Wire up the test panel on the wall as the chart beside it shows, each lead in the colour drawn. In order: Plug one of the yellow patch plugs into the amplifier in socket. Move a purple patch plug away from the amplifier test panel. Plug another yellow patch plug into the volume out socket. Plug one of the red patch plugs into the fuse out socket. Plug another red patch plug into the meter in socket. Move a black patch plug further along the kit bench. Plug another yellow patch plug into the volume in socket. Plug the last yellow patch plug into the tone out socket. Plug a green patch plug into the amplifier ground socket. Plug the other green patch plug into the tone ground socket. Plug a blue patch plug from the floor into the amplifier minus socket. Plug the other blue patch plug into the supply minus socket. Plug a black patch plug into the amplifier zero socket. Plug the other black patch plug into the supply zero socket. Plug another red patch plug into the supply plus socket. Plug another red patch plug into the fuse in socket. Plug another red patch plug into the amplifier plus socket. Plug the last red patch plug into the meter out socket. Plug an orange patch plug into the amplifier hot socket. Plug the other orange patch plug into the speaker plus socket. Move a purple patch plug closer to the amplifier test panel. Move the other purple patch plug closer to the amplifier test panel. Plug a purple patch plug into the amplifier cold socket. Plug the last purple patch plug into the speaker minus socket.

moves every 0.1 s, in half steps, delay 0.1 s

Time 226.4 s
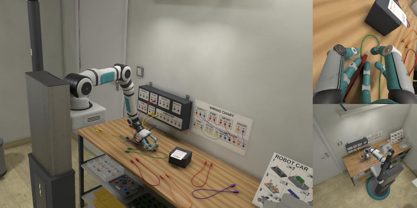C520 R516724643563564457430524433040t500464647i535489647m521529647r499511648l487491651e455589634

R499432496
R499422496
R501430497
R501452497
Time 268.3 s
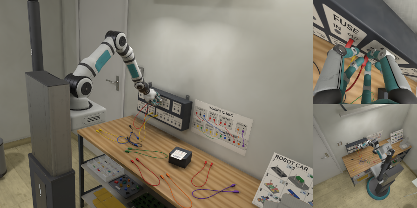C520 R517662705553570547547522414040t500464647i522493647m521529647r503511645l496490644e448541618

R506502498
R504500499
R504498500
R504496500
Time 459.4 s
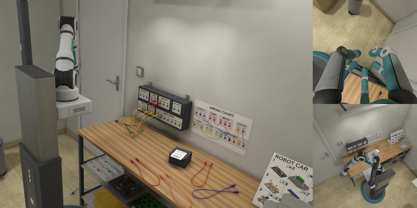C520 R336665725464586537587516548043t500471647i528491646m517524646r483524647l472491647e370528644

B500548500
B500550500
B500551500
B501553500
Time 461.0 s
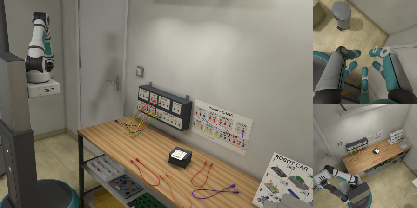C520 R265665797464586537586516548043t500471647i528491646m517524646r483524647l472491647e300528716

B500558500
B501557500
B501556500
B500555500
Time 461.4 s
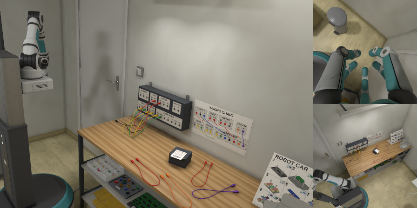C520 R247665815464586537586516548043t500471647i528491646m517524646r483524647l472491647e282528734

B500553500
B500551500
B500550500
B500548500
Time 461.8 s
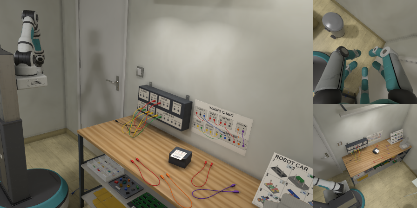C520 R231665832464586537586516548043t500471647i528491646m517524646r483524647l472491647e266528751

B501546501
B501543501
B500541500
B500538500
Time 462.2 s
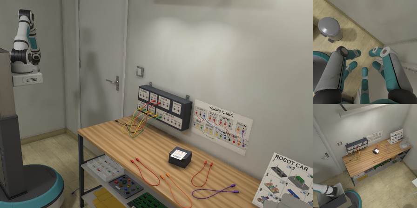C520 R217665846464586537586516548043t500471647i528491646m517524646r483524647l472491647e252528765

B500536500
B500533500
B500531500
B500528500
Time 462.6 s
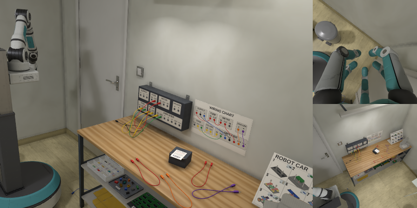C520 R206665857464586537586516548043t500471647i528491646m517524646r483524647l472491647e241528775

B500524500
B501521500
B501518500
B500515500
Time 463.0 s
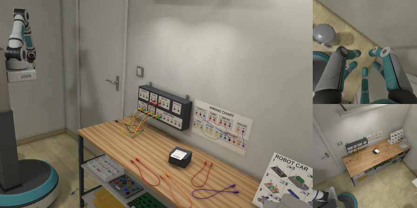C520 R199665864464586537586516548043t500471647i528491646m517524646r483524647l472491647e235528782

B500511500
B500508500
B500505500
hold
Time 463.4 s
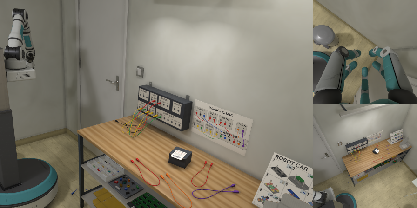C520 R197665866464586537586516548043t500471647i528491646m517524646r483524647l472491647e232528785

hold
R504498494500498500500
R521498483501492497500
R544498470502484495500
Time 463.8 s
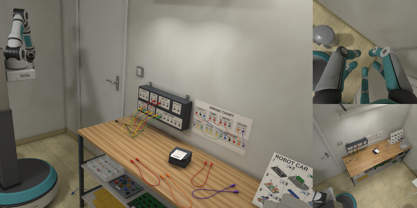C520 R199665865464586536585515550043t500471647i528491646m517524646r483524647l472491647e233528785

R572498453502474493500
R592500438499466492500
R603500427499460492500
R610502422499458492500
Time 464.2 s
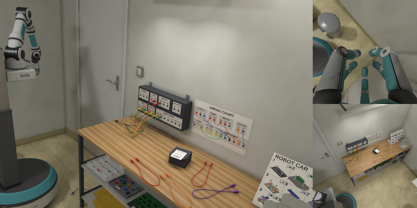C520 R218665853461588527571510570043t500471647i528491646m517524646r483524647l472491647e243524781

R611504422498460494500
R611506420496462495500
R611508422497462497500
R611510422497462497500
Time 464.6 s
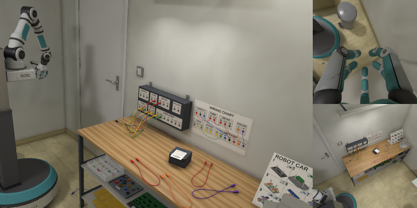C520 R242667836457589514547509588043t500471647i528491646m517524646r483524647l472491647e257522777

R611512422496462500500
R611512422494462500500
R611514422494462502500
R611516420494460502500
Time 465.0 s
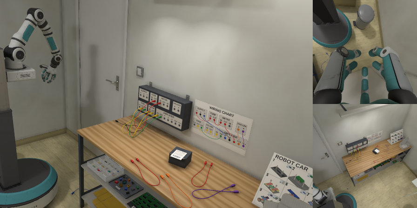C520 R267670818454589499520512597043t500471647i528491646m517524646r483524647l472491647e271525775

R611520422495460504500
R610520424493458505500
R610522422493458505500
R611524422494456507500
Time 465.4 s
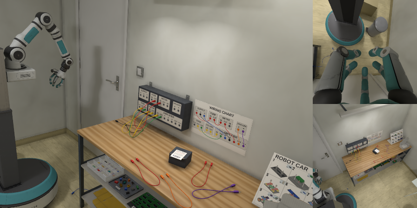C520 R292674801453586481489516598043t500471647i528491646m517524646r483524647l472491647e286532774

R611526422490454508500
R610528424488454509500
R608530425488454509500
R610532424486454509500
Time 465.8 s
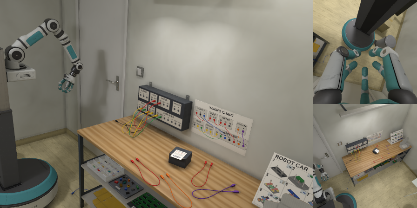C520 R316680784457581460455520587043t500471647i528491646m517524646r483524647l472491647e300544774

R610534424485454510500
R607536426483456513500
R598534431483460513500
R586530440485466510500
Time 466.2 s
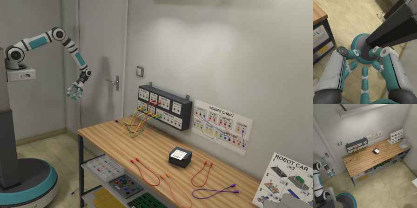C520 R340687767465570438428522566043t500471647i528491646m517524646r483524647l472491647e312560773

R563522457487474505500
R539514473491482504500
R518506487
hold
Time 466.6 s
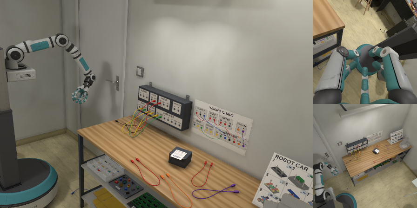C520 R350691760471564429419523554043t500471647i528491646m517524646r483524647l472491647e316569772

hold
hold
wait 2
R498500501
hold
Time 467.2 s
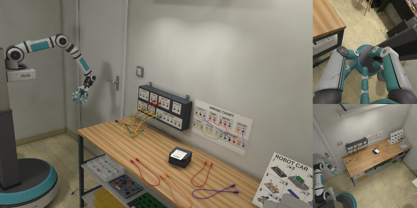C520 R350691760471565429419523554043t500471647i528491646m517524646r483524647l472491647e316569773

hold
hold
R499500498
R499506498
R499512498e501516502
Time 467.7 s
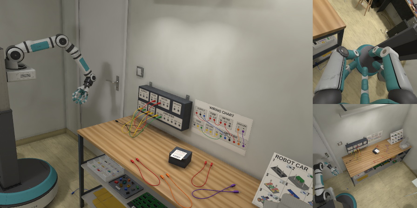C520 R350692761471565429419523554043t500471647i528491646m517524646r483524647l472491647e316569773

R499518498e498524501
R497522499e498528501
R497528499e501532502
R499534498e501538502
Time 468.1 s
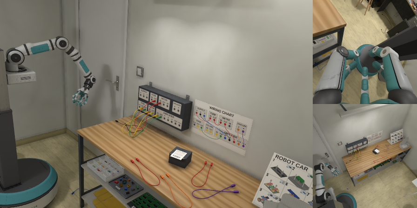C520 R350697761471565429419523554043t500471647i528491646m517524646r483524647l472491647e316575773

R499542498e501546502
R499546498e501550502
R499550498e501554504
R499550498e501552504
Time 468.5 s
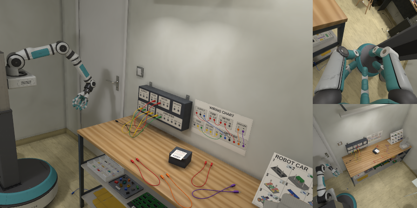C520 R350708761471565429419523554043t500471647i528491646m517524646r483524647l472491647e316586773

R499542498e501546502
R497540499e501544502
R497538499e501542502
R499536498e501542502
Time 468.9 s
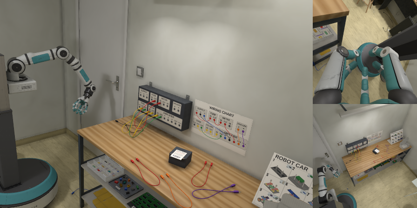C520 R350718761471565429419523554043t500471647i528491646m517524646r483524647l472491647e316595773

R499538498e501544502
R499538498e501542502
R499536498e501540502
R499534498e501540502
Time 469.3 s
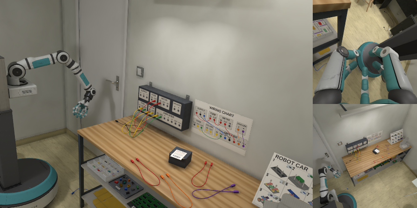C520 R350726761471565429419523554043t500471647i528491646m517524646r483524647l472491647e316604773

R497536499e498540501
R497540499e499544503
R499542498e501548502
R499544498e501548502
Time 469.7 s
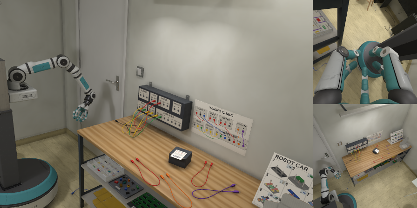C520 R350735761471565429419523554043t500471647i528491646m517524646r483524647l472491647e316613773

R499540498e501546502
R500540500e501546502
R500540500e501544502
R499538498e501542502
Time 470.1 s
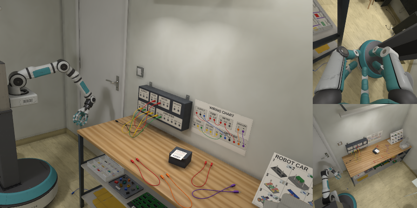C520 R350745761471565429419523554043t500471647i528491646m517524646r483524647l472491647e316623773

R499536498e500540500
R499540498e501544502
R497540499e501542502
R497536499e501540502
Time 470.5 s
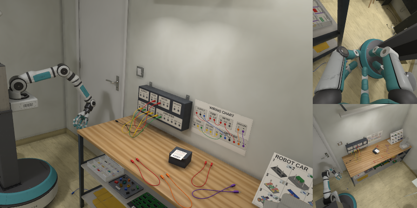C520 R350754761471565429419523554043t500471647i528491646m517524646r483524647l472491647e316632773

R499534498e500540500
R499538498e500542500
R499540498e501544502
R500536500e501542502
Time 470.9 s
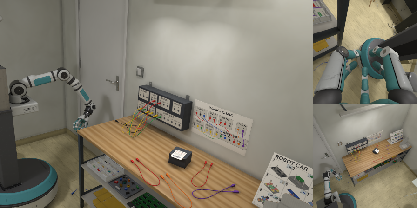C520 R350763761471565429419523554043t500471647i528491646m517524646r483524647l472491647e316640773

R500536500e501540502
R499534498e501538502
R499534498e501538502
R499534498e501538502
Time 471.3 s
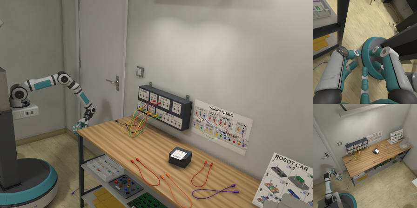C520 R350771761471565429419523554043t500471647i528491646m517524646r483524647l472491647e316648773

R497532499e498536501
R499538498e499542503
R500540500e501546502
R500540500e501544502
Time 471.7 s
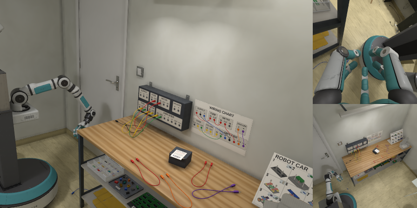C520 R350779761471565429419523554043t500471647i528491646m517524646r483524647l472491647e316657773

R499538498e501542502
R499536498e500540500
R499530498e498536501
R497524499e498530501
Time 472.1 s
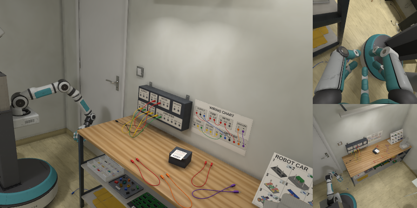C520 R350788761471565429419523554043t500471647i528491646m517524646r483524647l472491647e316665773

R500518500e498524501
R500512500
R500506500
hold
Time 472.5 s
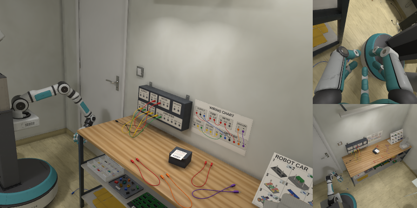C520 R350791761471565429419523554043t500471647i528491646m517524646r483524647l472491647e316669773

hold
R499500498
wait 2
R499502498e498506501
R500506500
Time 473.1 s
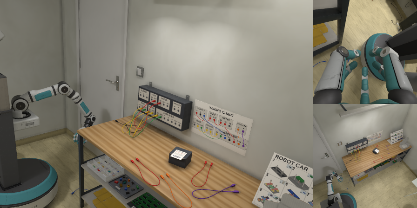C520 R350791761472565429419523554043t500471647i528491646m517524646r483524647l472491647e316669773

R500514500e501518502
R500522500e501526502
R497530499e500534500
R499536498e498540501
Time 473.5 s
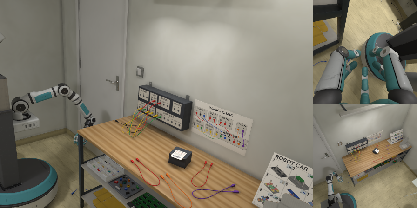C520 R350796761471565429419523554043t500471647i528491646m517524646r483524647l472491647e316674773

R499542498e501546502
R500548500e503552503
R500550500e503552503
R499544498e501546502
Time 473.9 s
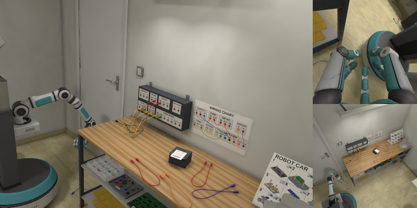C520 R350807761471565429419523554043t500471647i528491646m517524646r483524647l472491647e316685773

R497542499e501544502
R497538499e501542502
R499538498e501542502
R499536498e500540500
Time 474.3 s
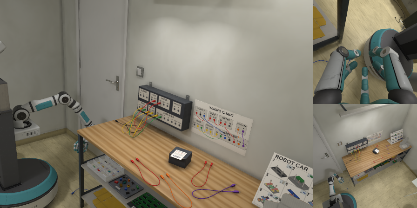C520 R350816761471565429419523554043t500471647i528491646m517524646r483524647l472491647e316694773

R500538500e500542500
R500540500e501544502
R499536498e501540502
R499534498e500538500
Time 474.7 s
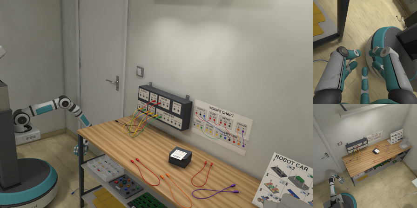C520 R350825761471565429419523554043t500471647i528491646m517524646r483524647l472491647e316703773

R500538500e501542502
R500536500e501540502
R500534500e501538502
R499534498e500538500
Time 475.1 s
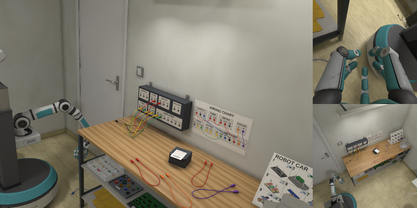C520 R350833761471565429419523554043t500471647i528491646m517524646r483524647l472491647e316711773

R499538498e500542500
R500542500e501544502
R498536501e501538502
R497532499e498536501
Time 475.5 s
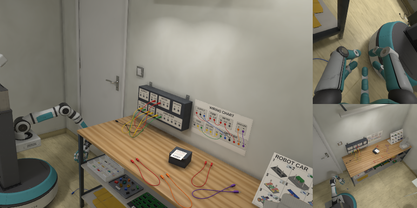C520 R350842761471565429419523554043t500471647i528491646m517524646r483524647l472491647e316720773

R499534498e498540501
R500540500e500544500
R500542500e501546502
R500542500e501546502
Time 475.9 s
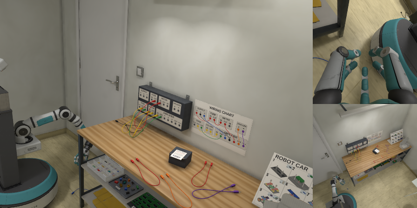C520 R350851761471565429419523554043t500471647i528491646m517524646r483524647l472491647e316729773

R500538500e500542500
R499540498e500544500
R499542498e501546502
R500540500e501544502
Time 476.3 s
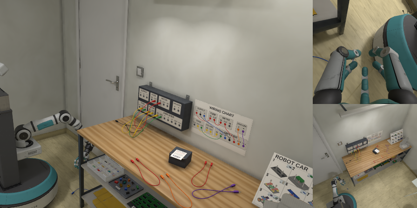C520 R350861760471565429419523554043t500471647i528491646m517524646r483524647l472491647e316738773

R500532500e498538501
R500526500e497532499
R500518500
R500508500e500512500
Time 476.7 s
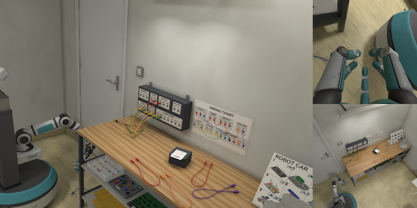C520 R350867761471565429419523554043t500471647i528491646m517524646r483524647l472491647e316745773

hold
hold
hold
hold
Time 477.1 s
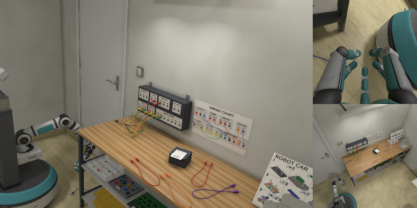C520 R350867761471565429419523554043t500471647i528491646m517524646r483524647l472491647e316745773

R499516498
R499536498
R500554500
R500566500
